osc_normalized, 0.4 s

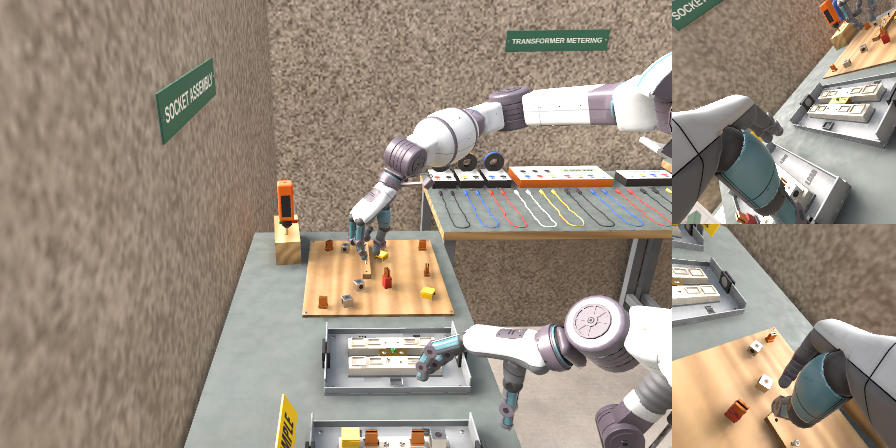R 731 -190 951, 0 0 -100, 84 55 0, 5, tips 21 40 153, 24 77 155, 9 55 93. L 557 345 971, 31 -4 -95, -84 45 -30, 119, tips 21 14 152, 30 -130 154, 6 -130 154. Base. Camera 698 1068 1592, 9 -91 -41, -100 -9 -1

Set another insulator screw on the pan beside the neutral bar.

[0.052, -0.406, -0.072, 0.000, -0.001, -0.291, 0.91, 0.000, 0.000, 0.000, 0.000, 0.000, 0.000, 0.000, 0.000, 0.000, 0.000, 0.000, 0.000, 0.000, 0.000, 0.000, -1.00, 0.000, 0.000, 0.000, 0.000, 0.000, 0.000, 0.000, 0.000, 0.000, 0.000, 0.000, 0.000]
